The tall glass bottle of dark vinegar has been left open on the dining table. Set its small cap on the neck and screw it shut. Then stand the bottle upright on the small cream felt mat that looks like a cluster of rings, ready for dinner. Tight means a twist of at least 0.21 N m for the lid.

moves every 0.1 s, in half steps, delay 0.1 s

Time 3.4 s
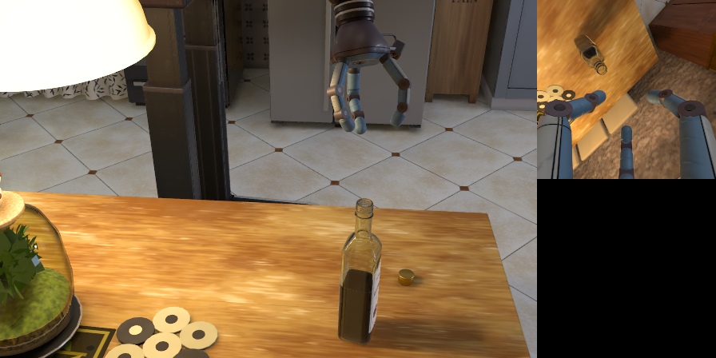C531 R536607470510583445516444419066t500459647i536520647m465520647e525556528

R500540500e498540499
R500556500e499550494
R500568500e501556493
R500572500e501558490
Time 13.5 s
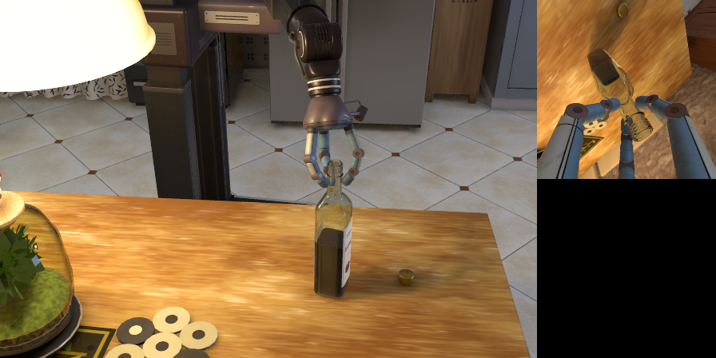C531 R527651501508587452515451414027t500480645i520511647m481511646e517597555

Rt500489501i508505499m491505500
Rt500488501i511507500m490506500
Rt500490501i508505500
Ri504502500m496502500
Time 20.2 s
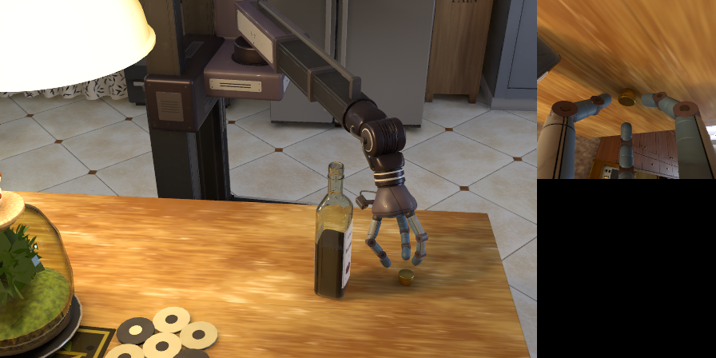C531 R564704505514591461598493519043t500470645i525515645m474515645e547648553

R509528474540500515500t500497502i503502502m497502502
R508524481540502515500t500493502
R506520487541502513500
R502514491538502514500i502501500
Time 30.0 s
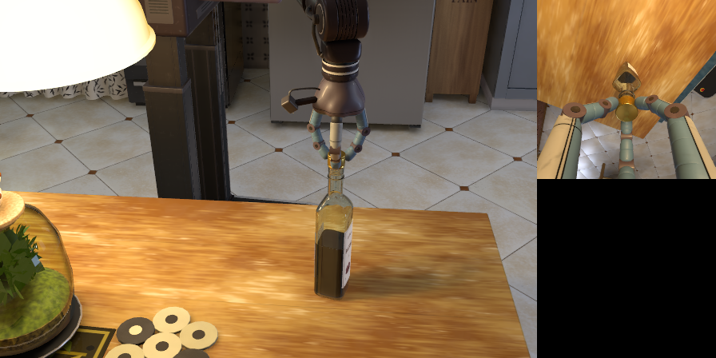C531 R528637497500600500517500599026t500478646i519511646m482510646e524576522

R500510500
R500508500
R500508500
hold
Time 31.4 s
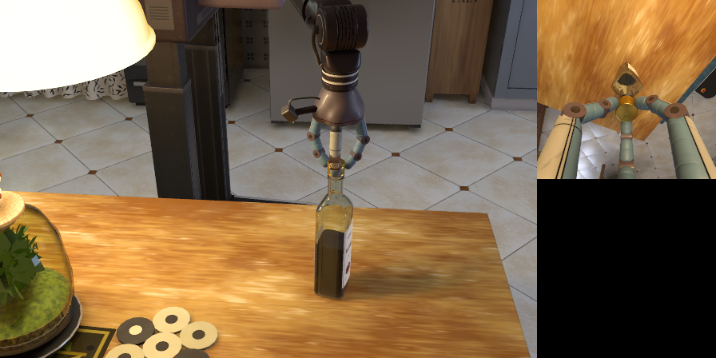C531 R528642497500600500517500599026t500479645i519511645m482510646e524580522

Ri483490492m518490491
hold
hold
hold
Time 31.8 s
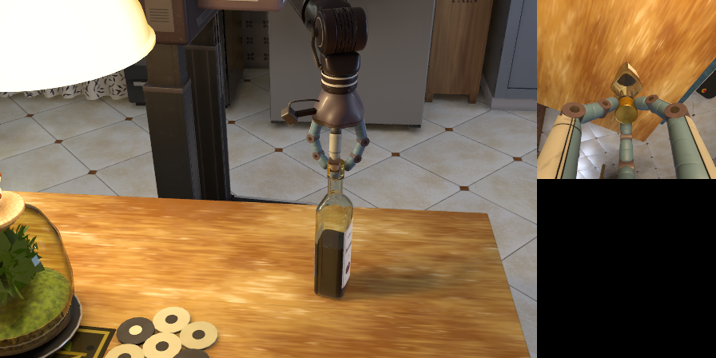C531 R528642497500600500517500599026t500478645i519510645m482510646e523581522

R500504497502526501500
R500504497502554501500
R501504496502590501500
R501504496500614500500
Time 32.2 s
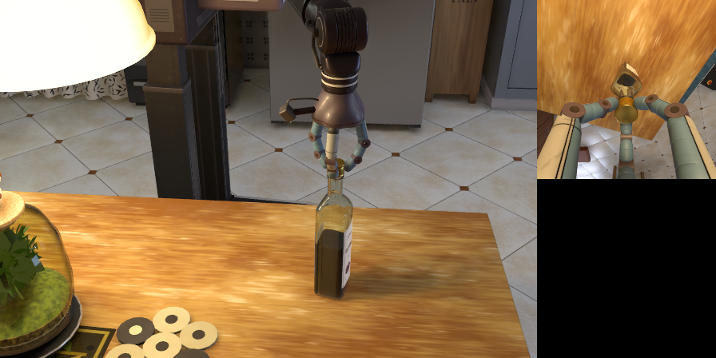C531 R528642498500600500539500592026t500478645i519510645m482510646e524581522

R501502496500628500500
R500502497500634500500
R500502497500636500500
R500504497500636500500
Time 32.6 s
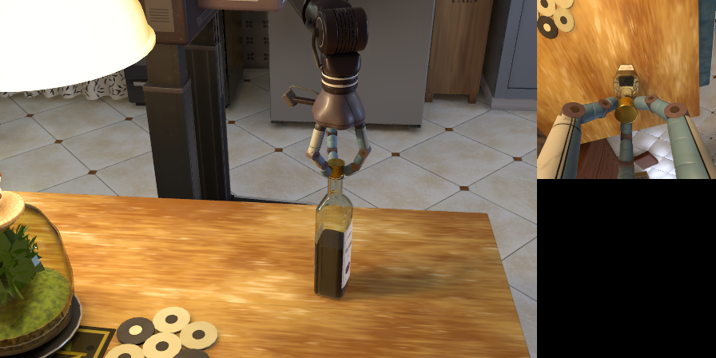C531 R528642497500600500591500541026t500478645i519510645m482510646e524581522

R500504497500636500500
R500504497500636500500
R500502497500636500500
R500502497500636500500
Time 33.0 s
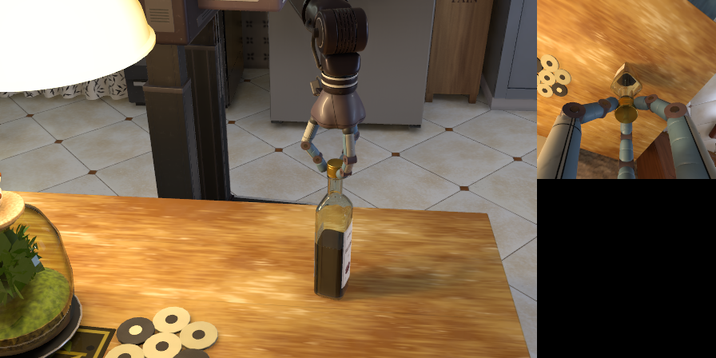C531 R528642497500600500594500465026t500478645i519510645m482510646e524581522

R500502497500636500500
R498502499500636500500
R498502499500636500500
R500502500500636500500
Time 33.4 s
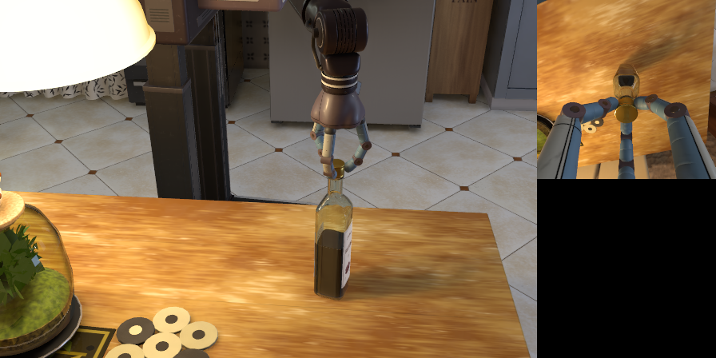C531 R528642497500600500543500410026t500478645i519510645m483510646e523581522

R501502498500636500500
R501502498500636500500
R501502498500636500500
R500502500500636500500
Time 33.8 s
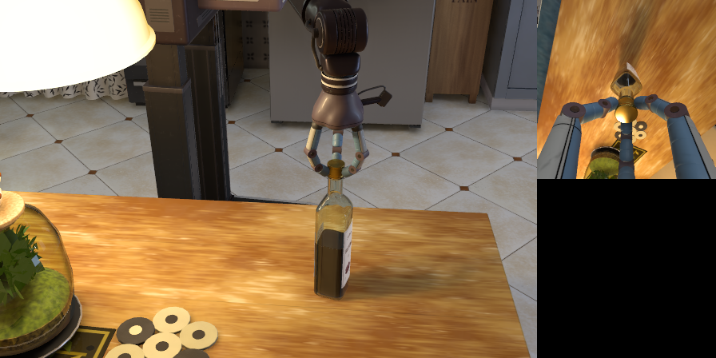C531 R528642497500600500467500406026t500478645i519510645m482510646e524581522

R500502500500636500500
R500502500500636500500
R501502498500636500500
R501502498500630500500
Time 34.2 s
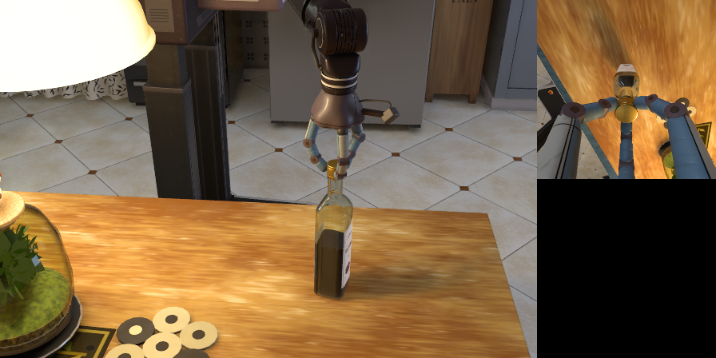C531 R527642497500600500410500455026t500478645i519510645m482510646e523581522

R501502498500594500500
hold
hold
hold
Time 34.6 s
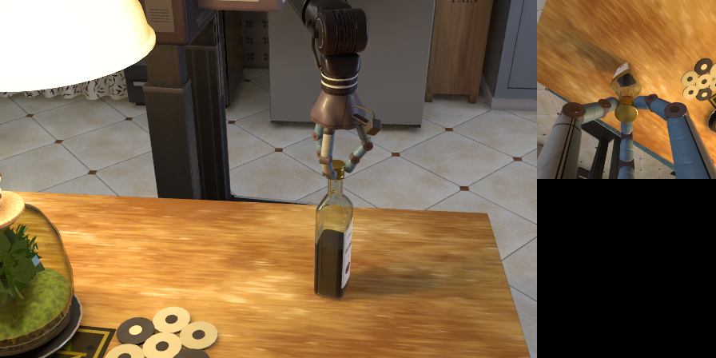C531 R528642497500600500400500495026t500478645i520509645m483511646e524581522

hold
hold
hold
Ri482493492m517488491
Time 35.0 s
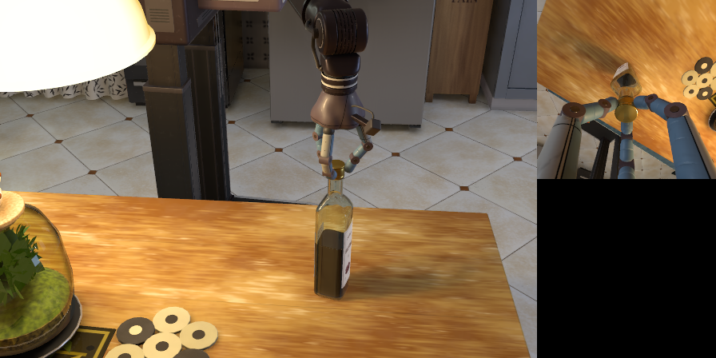C531 R528642497500600500400500495026t500478645i520509645m483511646e524581522

hold
Rt500510496i484494493m515490492
R501502498500502500500t500504499i493497498m507496498
R501502498500506500500t500499500i501500500m500501500
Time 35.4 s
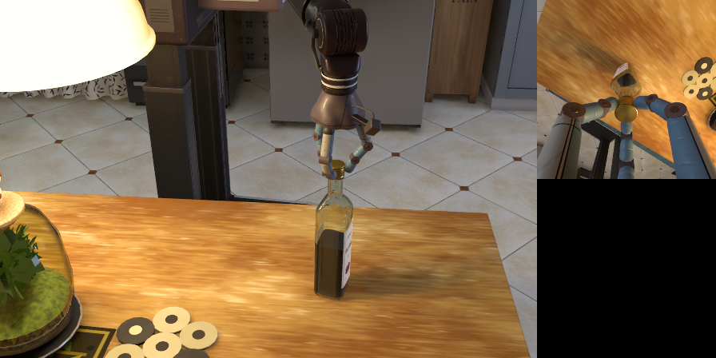C531 R528642497500600500400500495027t500478646i520509645m482510646e524581522

R501502498500508500500t500499500m499501500
Rt500498500i501501500m499501500
R501500498500494500500t500498500i501501500m498501500
R500500500500476497500t500496500i504503500m496502500
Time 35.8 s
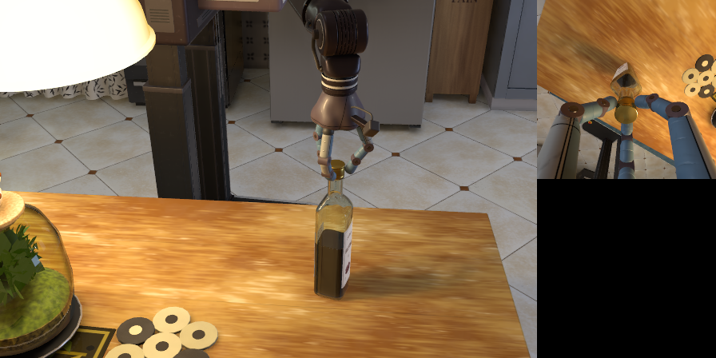C531 R528643497500600500400500498031t500475646i521510646m480512647e524581522

R500500500500448497500t500490500i509506500m488506499
R500500500500420500500t500484501i513509501m485508500
R500500500500398500500t500481501i516510501m483509500
R500500500500386500500t500481501i516511501m484509501
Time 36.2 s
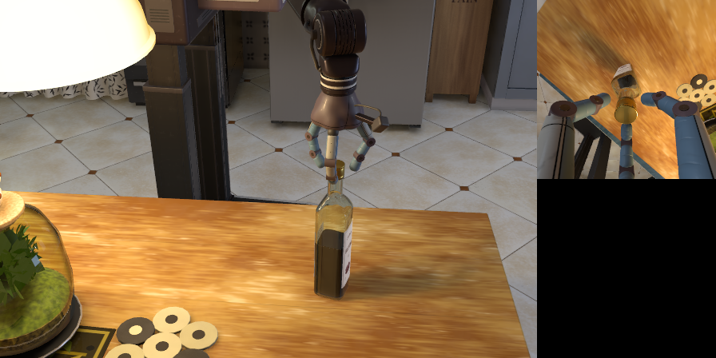C531 R528643497500600500408500460062t500460647i533518647m466519646e523581522

R500500500500380500500t500481500i517510500m484509500
R500500500500376500500t500486500i514509500m486508500
R500500500500376500500
R502500501500376500500
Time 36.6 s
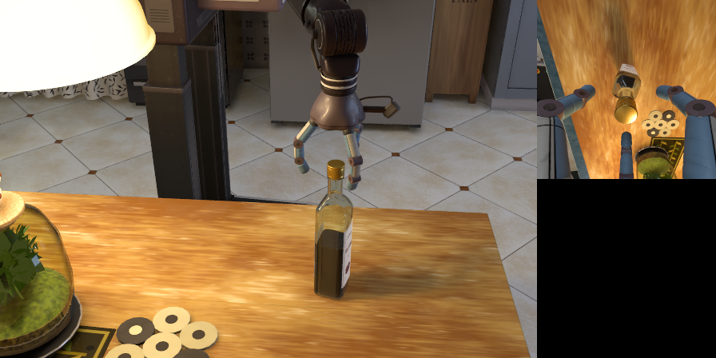C531 R528643497500600500456500410101t500441647i551529647m450529647e523581522

R500500500500376500500
R500500500498376499500
R500500500498380499500
R500500500500388500500
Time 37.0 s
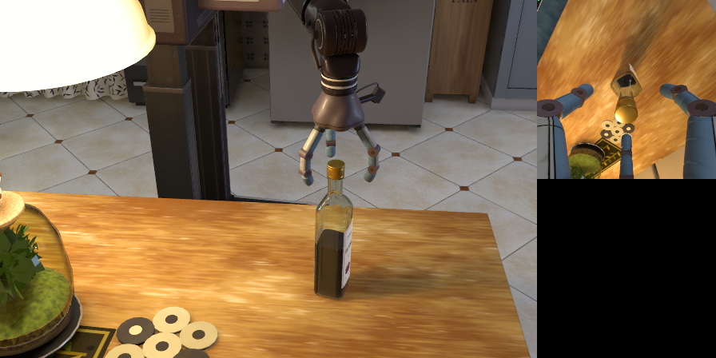C531 R528643497500600500525500403104t500440647i552530647m448530647e523581522

R500500500500406500500
R500500500500428500500
R500500500500456500500
R500500500
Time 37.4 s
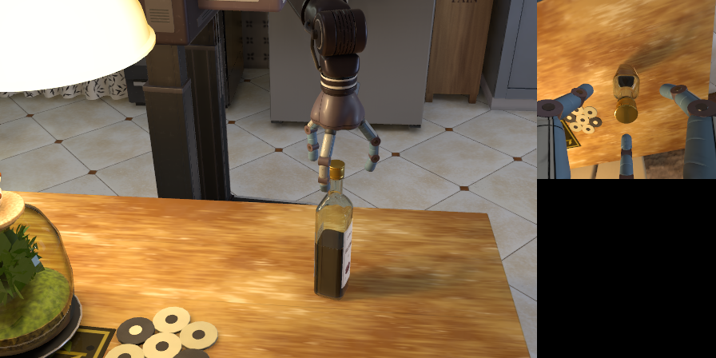C531 R528643497501600500566500425104t500440647i552530647m448530647e523581522

hold
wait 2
R500502500
R500512500e500512500
R500530500e500530500
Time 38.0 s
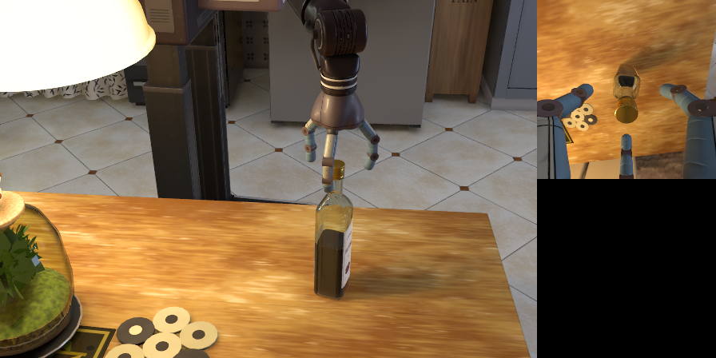C531 R528643497500600500568500427104t500440647i552530647m448530647e523582522

R500550500e500546500
R500566500e500556500
R500572500e500558500
R500572500e500558500
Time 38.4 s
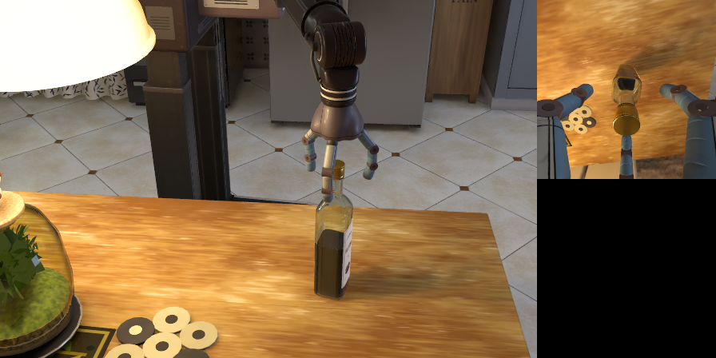C531 R528650497500600500568500427104t500440647i552530647m448530647e523590522

R500572500e500558500
R500568500e500558500
R500558500e500558500
R500540500e500540500
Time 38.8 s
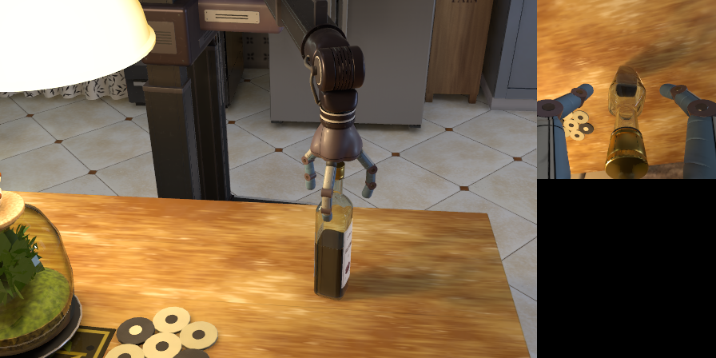C531 R528660497500600500568500427104t500440647i552530647m448530647e523600522

hold
hold
hold
R501502498
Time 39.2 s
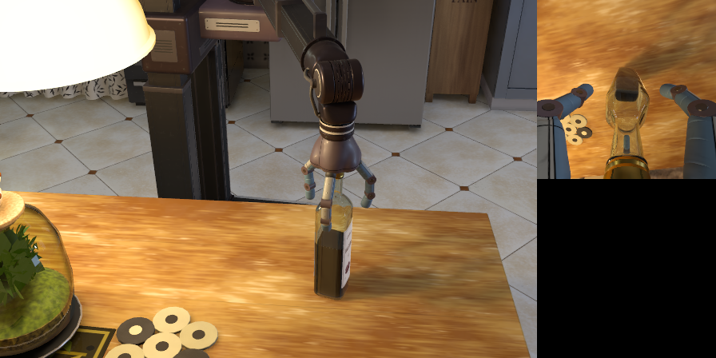C531 R528664497500600500568500427104t500440647i552530647m448530647e523602521

hold
hold
R501504498
R501508498
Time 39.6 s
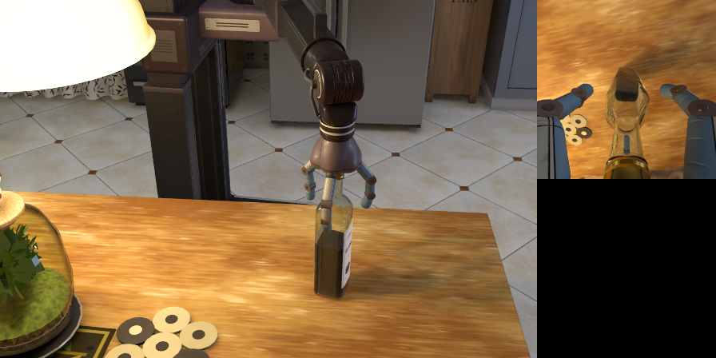C531 R528664497500600500568500427104t500440647i552530647m448530647e523602521

hold
hold
hold
hold
